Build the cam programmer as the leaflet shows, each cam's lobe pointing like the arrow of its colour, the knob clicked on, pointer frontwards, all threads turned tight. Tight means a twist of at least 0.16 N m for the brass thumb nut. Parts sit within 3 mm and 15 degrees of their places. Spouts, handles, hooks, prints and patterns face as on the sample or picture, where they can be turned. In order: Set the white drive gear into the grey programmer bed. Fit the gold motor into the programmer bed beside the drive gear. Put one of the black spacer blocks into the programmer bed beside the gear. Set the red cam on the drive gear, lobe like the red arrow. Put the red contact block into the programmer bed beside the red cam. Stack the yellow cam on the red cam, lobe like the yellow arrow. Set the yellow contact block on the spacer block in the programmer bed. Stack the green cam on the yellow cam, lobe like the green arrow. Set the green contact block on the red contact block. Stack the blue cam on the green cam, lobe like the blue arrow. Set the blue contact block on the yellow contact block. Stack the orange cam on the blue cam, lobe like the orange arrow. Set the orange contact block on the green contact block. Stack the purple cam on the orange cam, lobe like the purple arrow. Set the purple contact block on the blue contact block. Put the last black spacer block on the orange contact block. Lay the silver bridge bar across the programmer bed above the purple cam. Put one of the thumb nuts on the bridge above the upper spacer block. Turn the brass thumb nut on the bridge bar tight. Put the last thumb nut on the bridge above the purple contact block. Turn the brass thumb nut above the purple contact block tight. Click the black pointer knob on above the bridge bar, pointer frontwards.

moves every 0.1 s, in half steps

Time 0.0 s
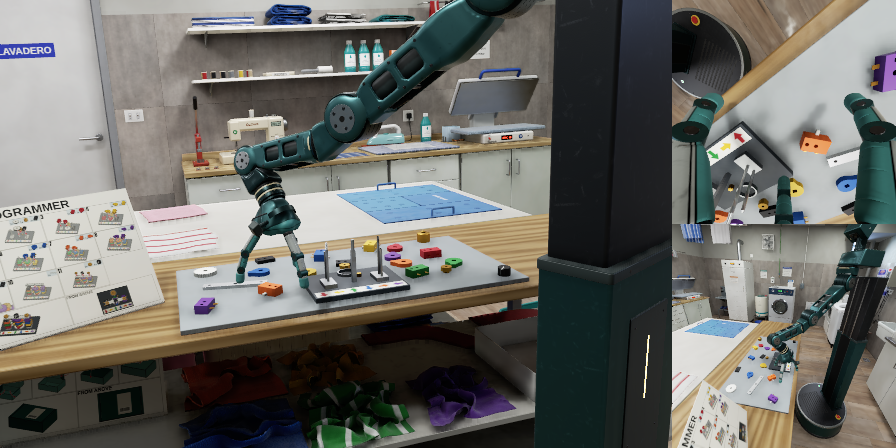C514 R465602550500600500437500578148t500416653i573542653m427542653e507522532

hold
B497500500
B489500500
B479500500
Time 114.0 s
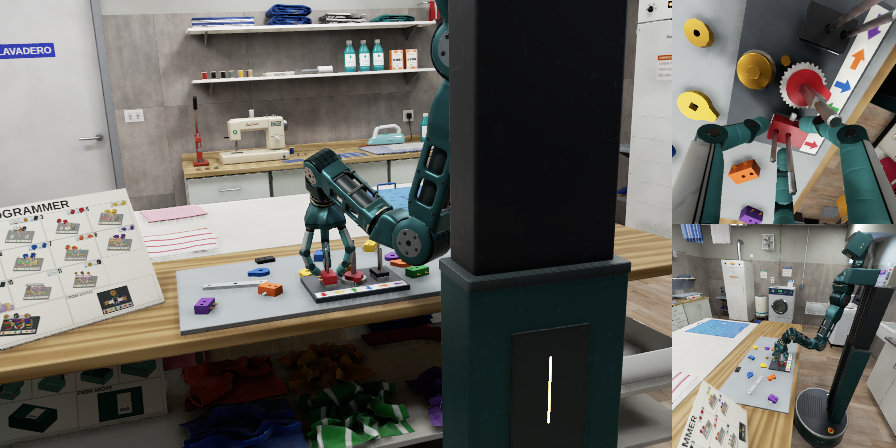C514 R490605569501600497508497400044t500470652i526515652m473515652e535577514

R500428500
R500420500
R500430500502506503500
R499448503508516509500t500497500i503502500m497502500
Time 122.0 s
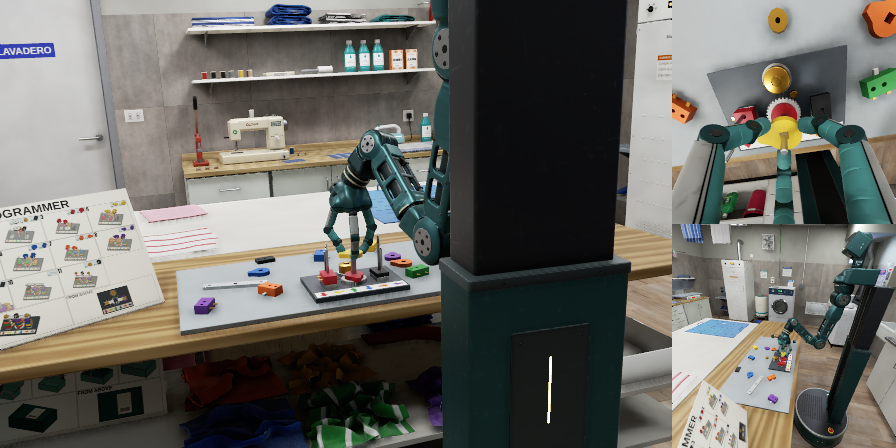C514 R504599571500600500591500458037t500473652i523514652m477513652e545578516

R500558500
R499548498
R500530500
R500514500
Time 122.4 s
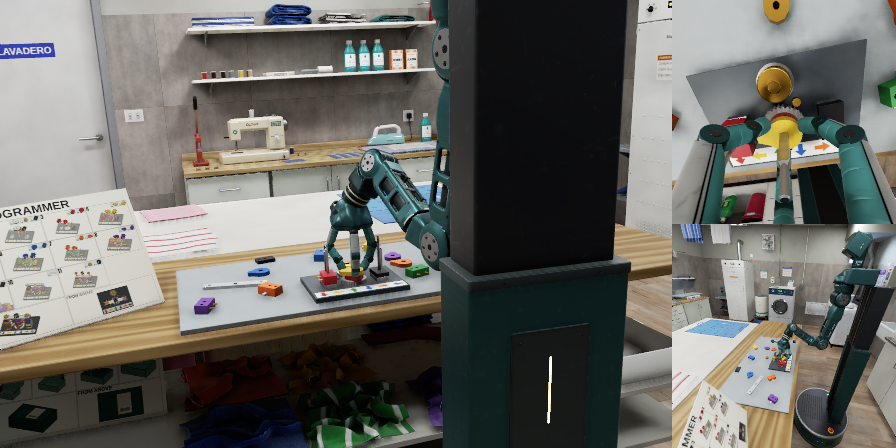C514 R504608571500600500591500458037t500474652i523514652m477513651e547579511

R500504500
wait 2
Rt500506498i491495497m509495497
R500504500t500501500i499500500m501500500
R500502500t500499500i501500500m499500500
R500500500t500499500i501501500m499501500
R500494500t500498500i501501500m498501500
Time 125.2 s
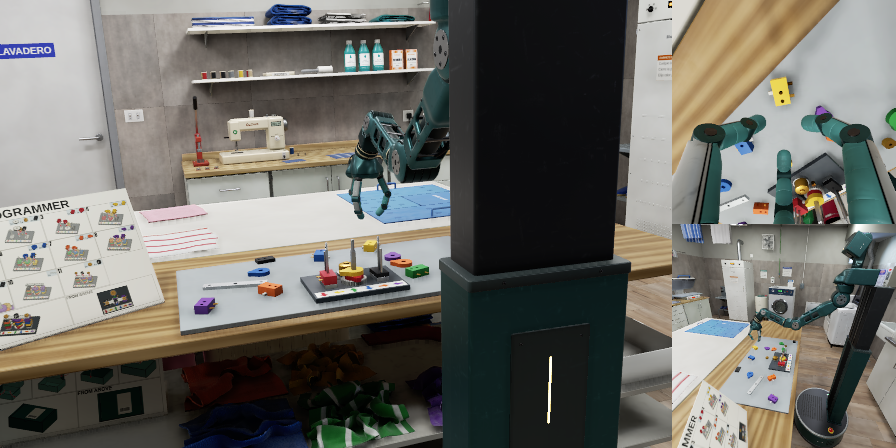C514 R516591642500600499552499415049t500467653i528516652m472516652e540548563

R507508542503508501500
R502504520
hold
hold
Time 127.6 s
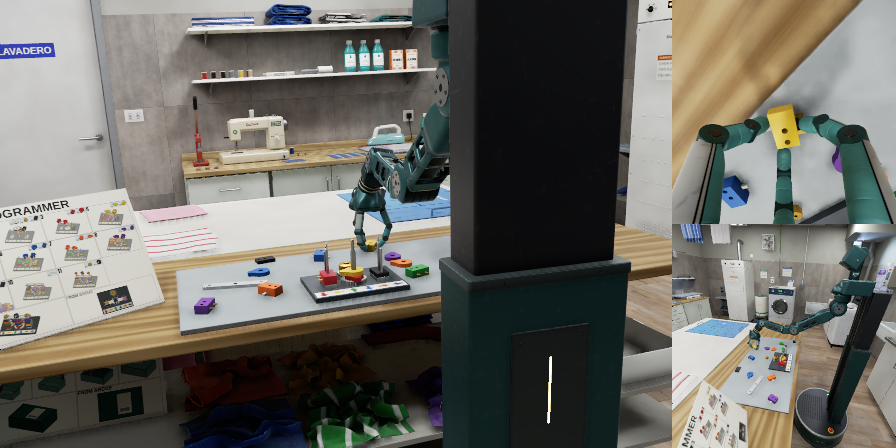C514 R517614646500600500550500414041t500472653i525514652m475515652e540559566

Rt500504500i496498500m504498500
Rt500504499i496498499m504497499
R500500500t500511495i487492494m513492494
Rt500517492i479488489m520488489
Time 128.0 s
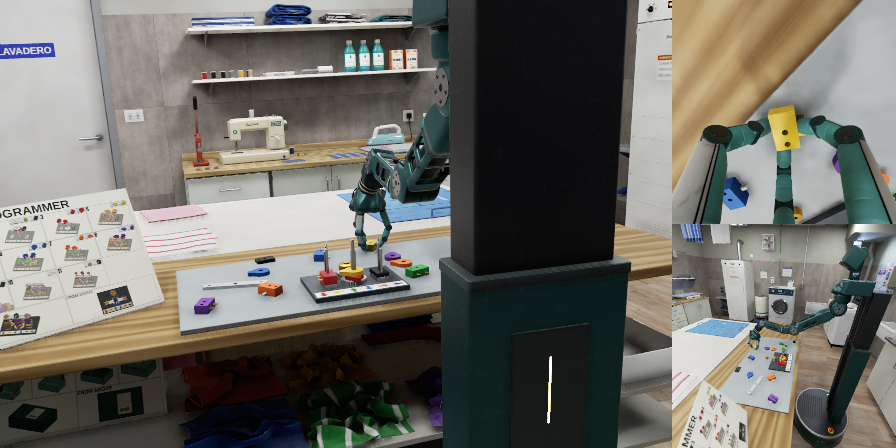C514 R517615646500600500550500414032t500476651i521512652m480512651e540559566

Rt500515494i481489491m517490492
Rt500513495i482490492m515491493
R500494500
R500482500t500512495i484490492m514492493e499482503
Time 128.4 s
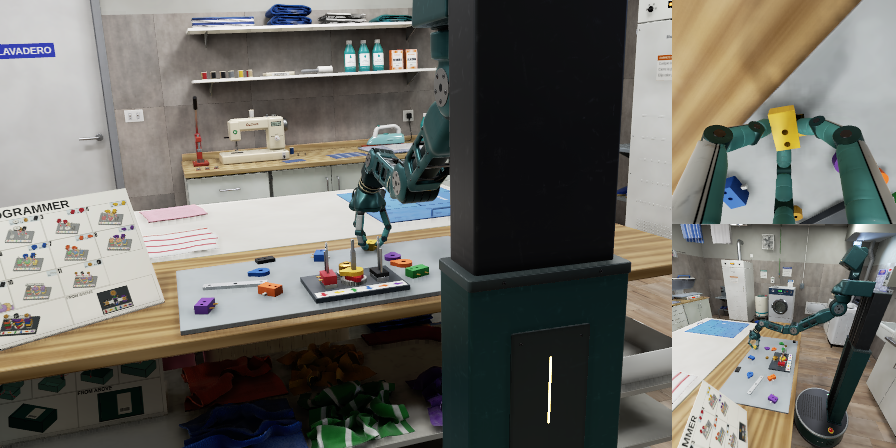C514 R517614646500600500550500414030t500477651i521512652m480511651e540559565

R500470500t500511495i485491492m513493494e499466503
R500462500t500511496i486491493m512493495e498456501
R499454498t500510496i486492493m511494495e500456500
R500444500i487492494e498454501
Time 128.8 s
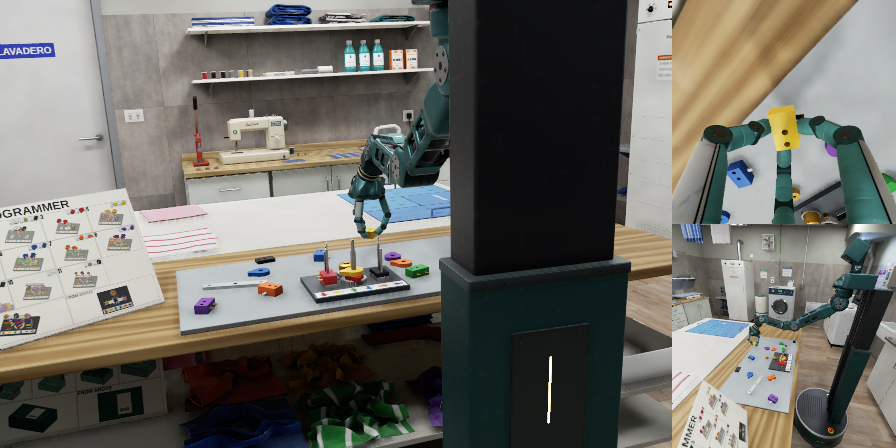C514 R517604646500600500550500414031t500476652i521512652m480512651e540551566

R500446500e499454503
R500452500i487492494e501454502
R500456500t500509496i488492494m510494495e500456500
R500458500e500456500
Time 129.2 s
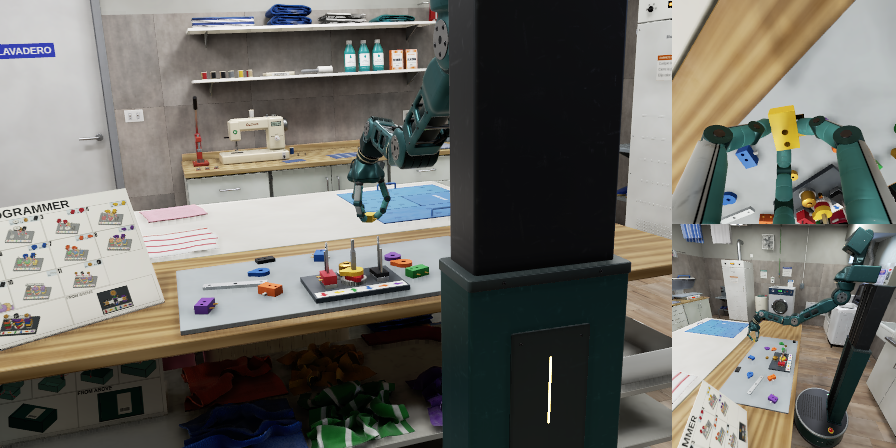C514 R517594646500600500550500414031t500476652i521512652m480512651e540541566

R500458500e500456500
R500456500e500456500
R502456499i487492494e500458500
R502456499t500510496i486491493m511494495e500456500
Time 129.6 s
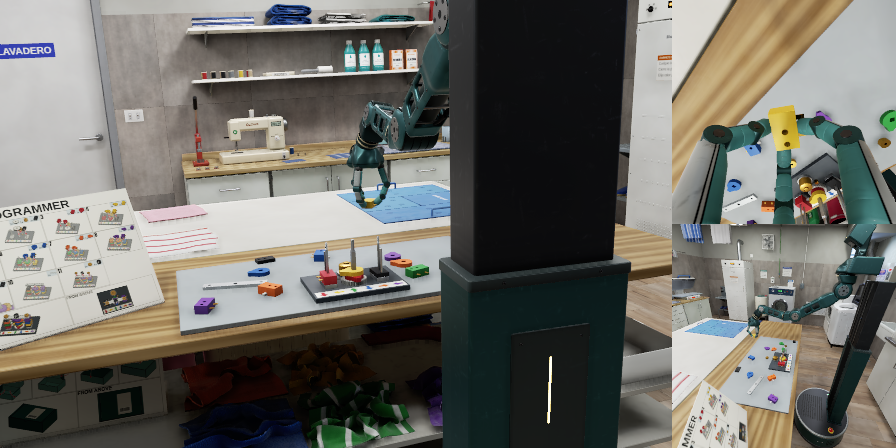C514 R517584646500600500550500414031t500476651i521512652m480511651e540531566

R500458500e500456500
R500458500e498456501
R500458500e498456501
R500460500e500456500
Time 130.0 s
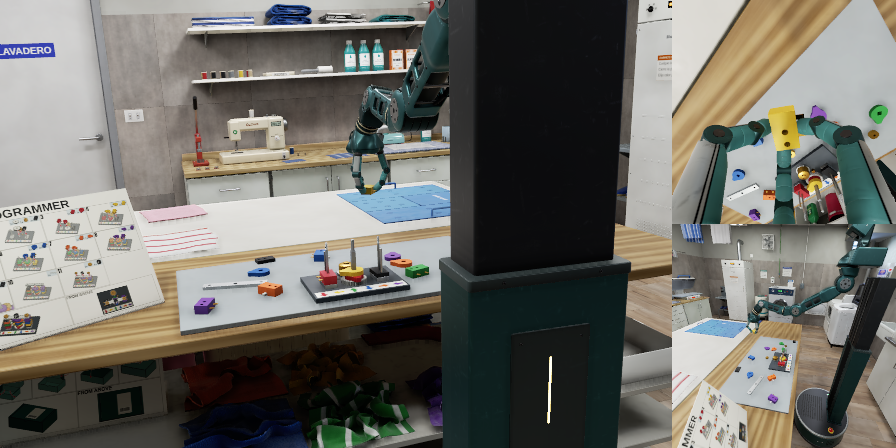C514 R517575646500600500550500414031t500476652i521512652m480511651e540521566

R499468498e500456500
R499478498i487491493e500468500
R500490500i487491493
Ri487491493
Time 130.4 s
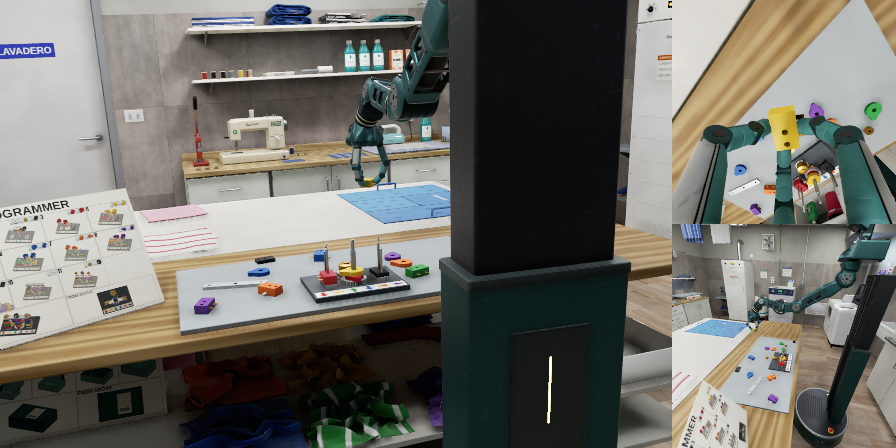C514 R517571646500600500550500414031t500476652i521512651m480511651e540515565

Ri486490493
Rt500511496i486490493
Ri486490493m512493495
R499498498i486490493
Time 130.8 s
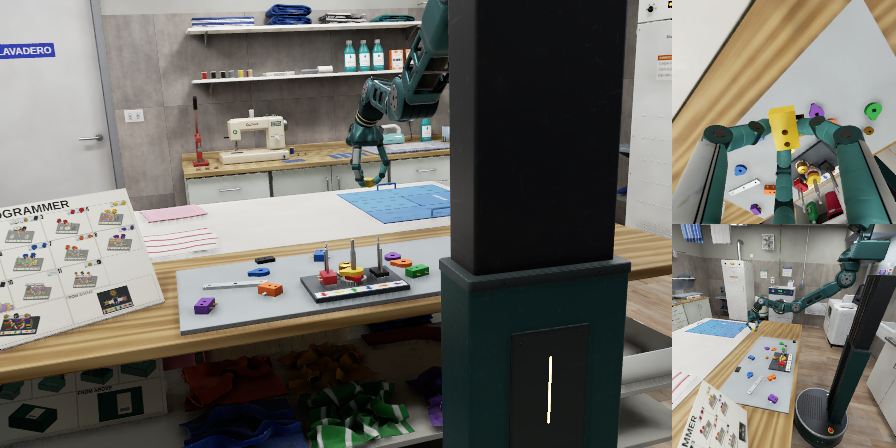C514 R517571646500600500550500414031t500477652i521512651m480512651e540515566

R500500484500498500500t500510496i487490493m511494495
R501504465500492500500i488491494
R501508437500486500500t500509496i488491494m510495496
R502510414499482498500i489491494
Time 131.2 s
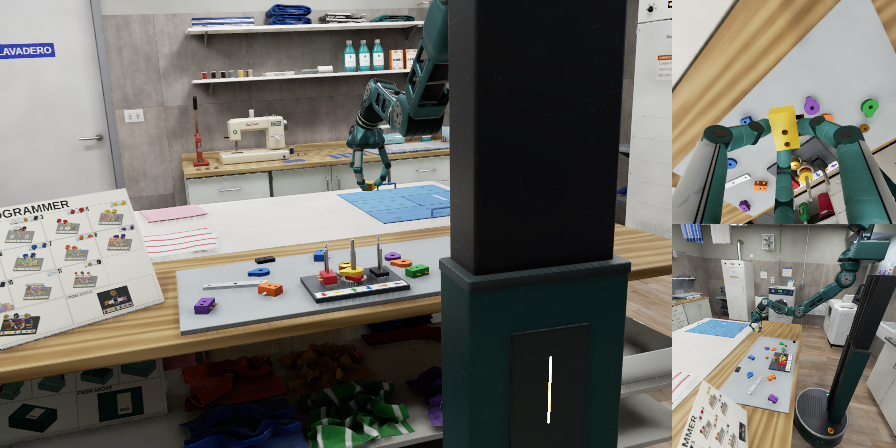C514 R517572636500600501557501418031t500476652i521512652m480512651e541523559

R501512396497478499500i489491494m509495496
R502514384498476501500t500509497i489491494
R501516380498474501500i488491494m510494496
R501516380497472499500i488490494
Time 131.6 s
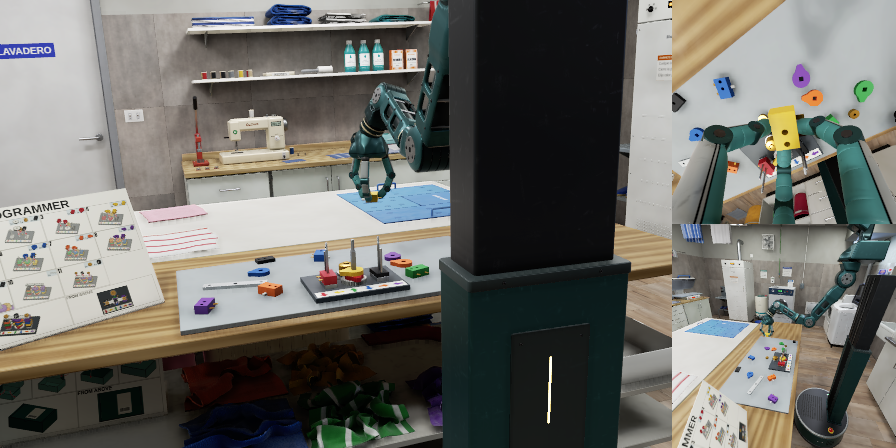C514 R518575611500600501571501429031t500476652i521512651m480512651e544539540

R502516382497472499500i488491494
R502518382497470499500t500508497i490491495m509495497
R501516387497470499500i490492495m508496497
R501516396498472501500t500507497i491492496m507496497
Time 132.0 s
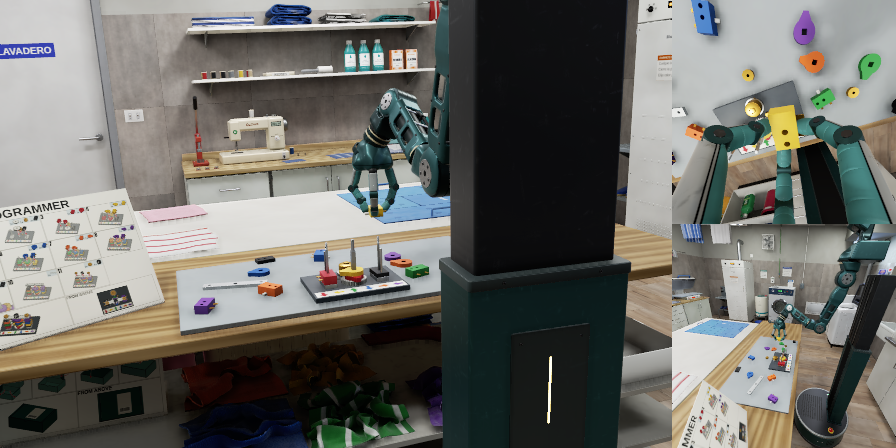C514 R518578586500600501585500447031t500476652i521512652m480512652e548548520

R501516417498476501500i492493496
R501516440497482499500t500506497i492493496m506497497
R500516463497490499500i492493496
R499514482498496501500t500507498i491492496m507496497
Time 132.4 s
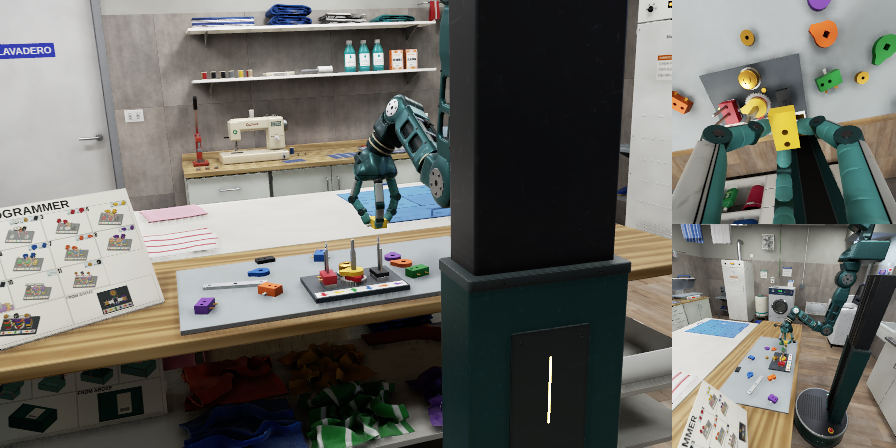C514 R519582574500600500590500456032t500476652i521512652m480512651e551550508

R499512494t500509497i489490494m510495496
R501510497t500511496i487489493m512493495
R500506500t500510496i487490493m511494495
R501502502500498500500t500509496i489490494m510495496
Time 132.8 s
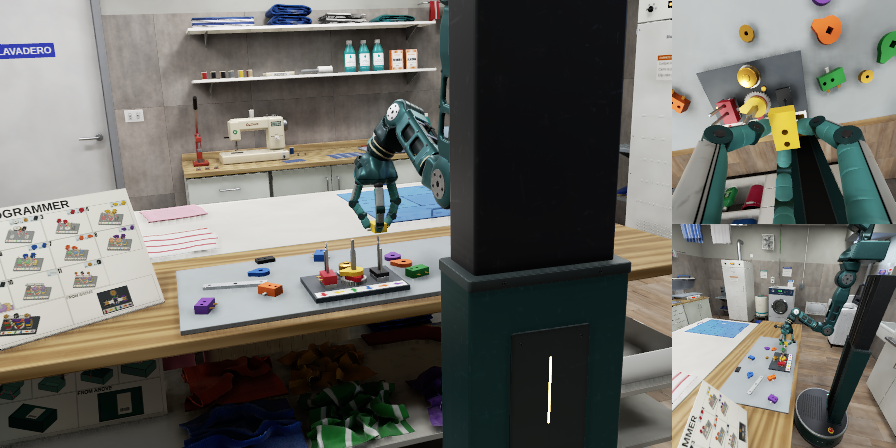C514 R519584573500600500590500457031t500476652i521512651m480511651e552550507

Rt500508497i490491495m508495497
Ri490491495
Ri491491495m508496497
R500500500503498501500i491492496
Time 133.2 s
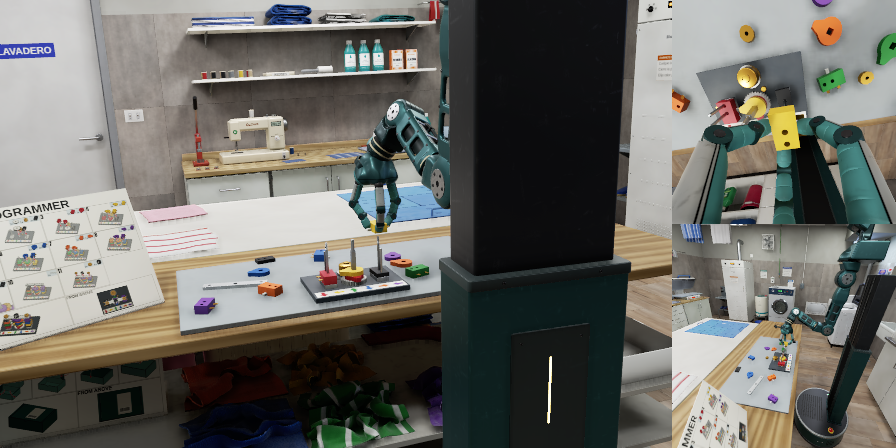C514 R519584573500600500591500458031t500476652i521512651m480512652e552550507

R500502500504496503500t500507497i491492496m507496497
R502508499i491492496
R502512499501498502500i491492495
R502516499i491491495
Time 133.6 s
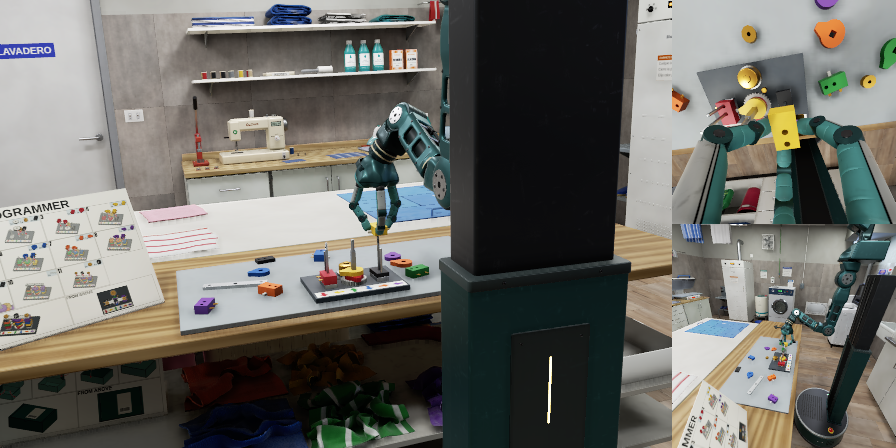C514 R519586573498600502592502460031t500476652i521512652m480512652e552551505

R500518500i490491495
R500516500t500508497i490491495m508496497
R500516500i490491495
R500518500i490491495
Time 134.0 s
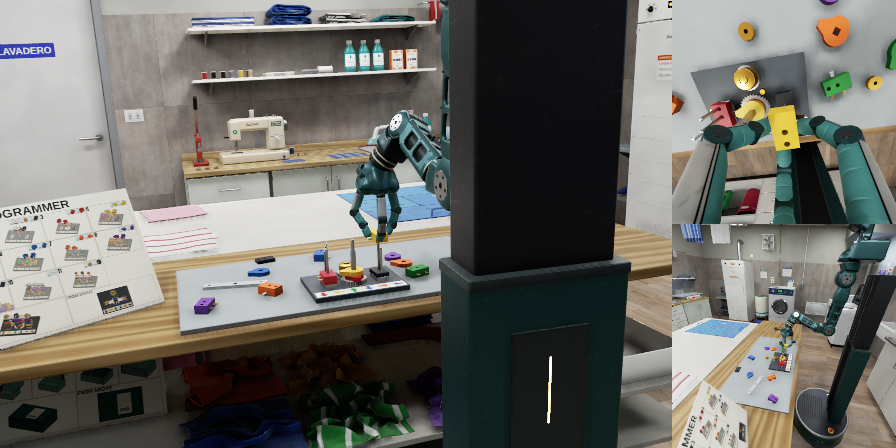C514 R519590573498600501592502460031t500476652i521512652m480512652e553551504

R500518500i490491495
R500518500i490491495
R500518500i490491495
R500524500i490491495m507496497
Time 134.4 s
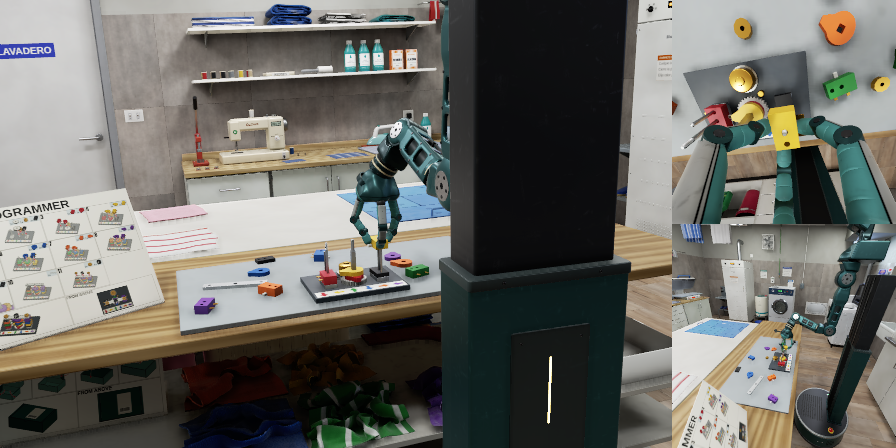C514 R519594574498600501592502460031t500476652i521512652m480512652e553551503

R500536500i490491495
R500546500i490491495
R500554500i490491495
R500546500i490491495
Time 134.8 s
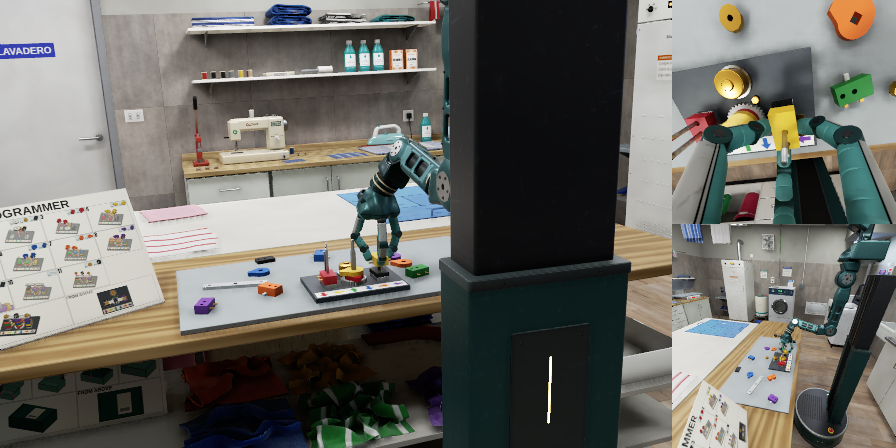C514 R519604573498600501592502460031t500476652i521512652m480512652e553551502

R500530500i490491495
R500514500i490491495
Ri490491495
Ri490491495
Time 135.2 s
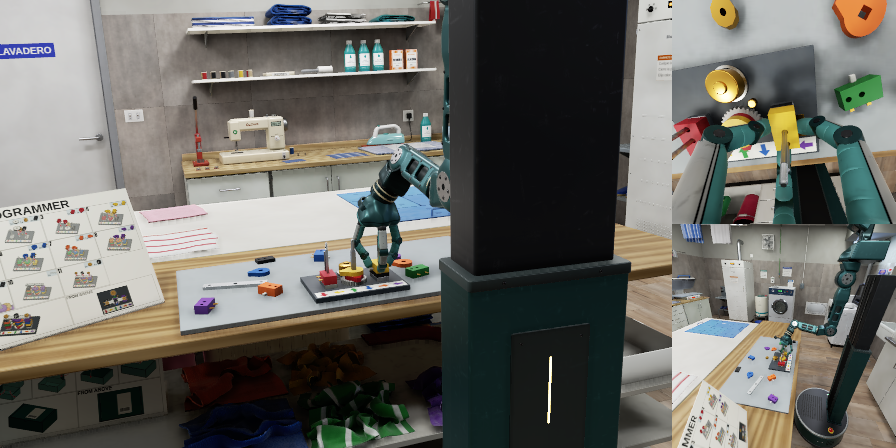C514 R519607573498600501592502460031t500476652i521512652m480512652e553551502

Ri490491495
Rt500507498i492492496m506497498
R500502500t500503499i496497498m503499499
Rt500499500i501500500m499500500
hold
R500500500t500498500i501501500m498501500
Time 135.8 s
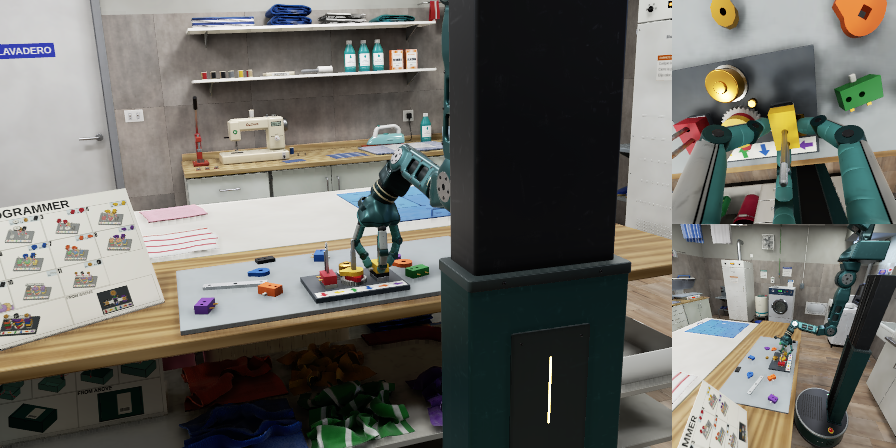C514 R519607573498600502592502460034t500475652i523513652m479512652e553551501

R500494500t500498500i502501500m498501500
R500486500t500495500i504502500m496503500
R500470500t500494500i505503500m495503500
R500452500
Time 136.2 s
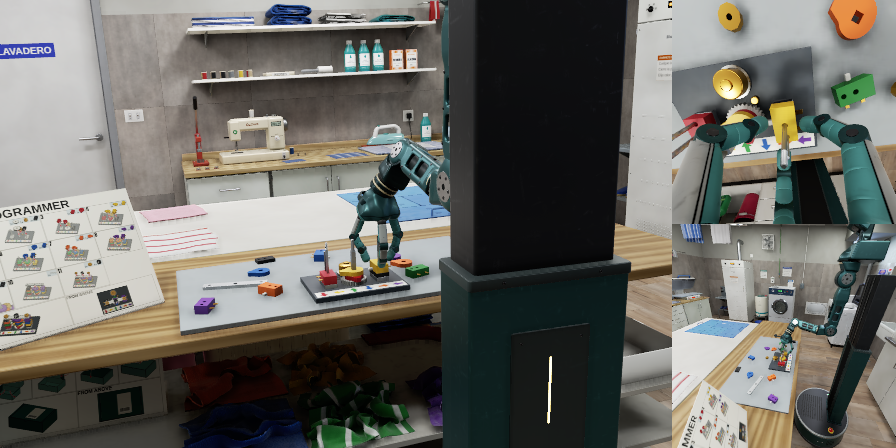C514 R519602573498600501592503460045t500469652i527515652m474515652e553551501

R500434500m497502500
R500420500t500498500i502501500m497502500
R508426507500498500500t500497501i503502501m496502501
R522444515500496500500
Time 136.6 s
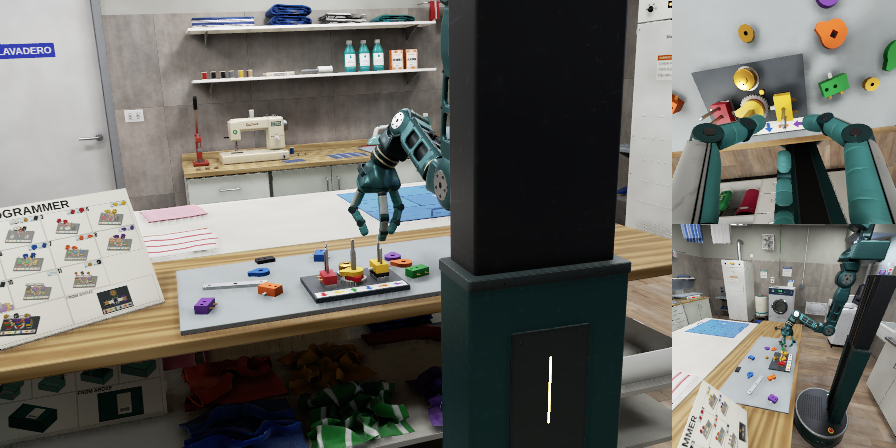C514 R520587574498600502592503461052t500466653i530517652m470517652e553551504

R544468530499490498500t500498500
R567492545497482499500
R582512555497478499500
R587528557499476498500
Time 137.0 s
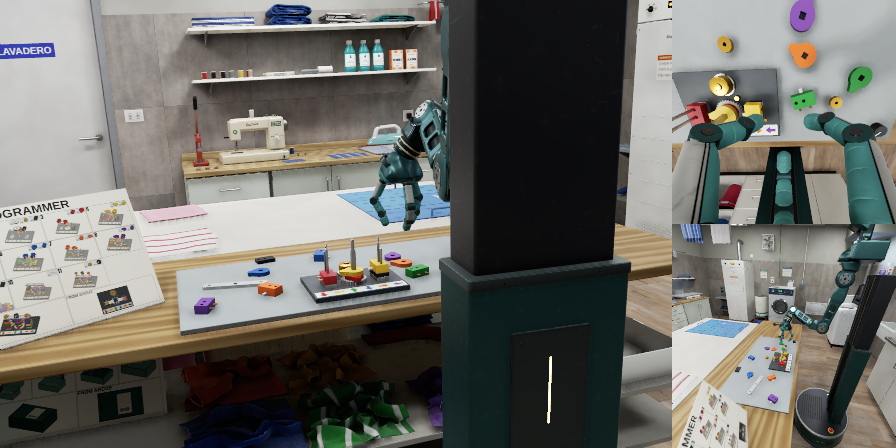C514 R535586584498600501596502474054t500464652i531518653m470518653e554549515

R584540556499476498500
R583546554499474498500
R582550555501472497500
R581550553501472497500
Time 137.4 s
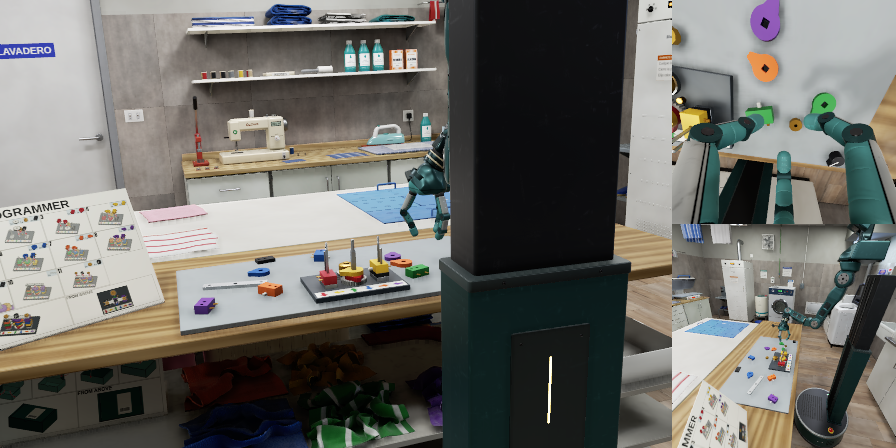C514 R554596597499600500600501494054t500464652i531518653m469518653e560545529

R574548550501474497500
R566546543501476497500
R546538529501482497500
R528528517501488497500
